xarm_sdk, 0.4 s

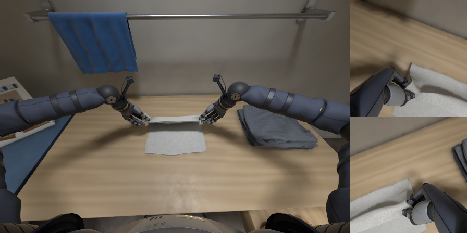R 523 -138 931, -16 71 -69, 60 -48 -64, 0, tips 17 39 124, 22 51 126, 3 47 125, -12 47 121, -28 49 110. L 514 146 930, -13 -71 -69, -58 -51 63, 0, tips 16 -40 125, 24 -52 126, 7 -49 126, -13 -47 122, -28 -49 109. Base. Head 0 49. Camera 128 0 1390, 66 0 -75, 0 -100 0
right.set_servo_cartesian([522.6, -137.7, 931.2, -137.2, -20.2, 33.6])
right.set_gripper_position(0)
right.move_thumb(16.6, 39.3, 124.2)
right.move_index(22.3, 51.0, 125.9)
right.move_middle(2.6, 46.5, 125.4)
right.move_ring(-12.0, 46.7, 121.3)
right.move_little(-28.0, 48.6, 109.7)
left.set_servo_cartesian([514.0, 146.4, 930.4, 137.4, -20.3, -30.7])
left.set_gripper_position(0)
left.move_thumb(15.9, -40.2, 125.2)
left.move_index(23.5, -52.3, 126.3)
left.move_middle(6.6, -48.7, 126.3)
left.move_ring(-12.8, -46.9, 122.0)
left.move_little(-27.6, -49.1, 109.5)
base.move(0.0, 0.0, 0.0)
head.move(-0.1, 48.8)

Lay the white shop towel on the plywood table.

right.set_servo_cartesian([489.4, -141.4, 908.9, -135.5, -17.3, 33.5])
right.move_thumb(19.1, 70.4, 108.3)
right.move_index(18.5, 31.5, 116.8)
right.move_middle(4.8, 37.9, 119.7)
right.move_ring(-12.1, 46.8, 121.3)
right.move_little(-27.9, 48.6, 109.7)
left.set_servo_cartesian([480.9, 145.1, 908.5, 135.5, -17.2, -30.1])
left.move_thumb(19.2, -75.4, 106.9)
left.move_index(19.1, -32.7, 117.3)
left.move_middle(4.9, -37.3, 119.7)
left.move_little(-27.5, -49.5, 109.5)
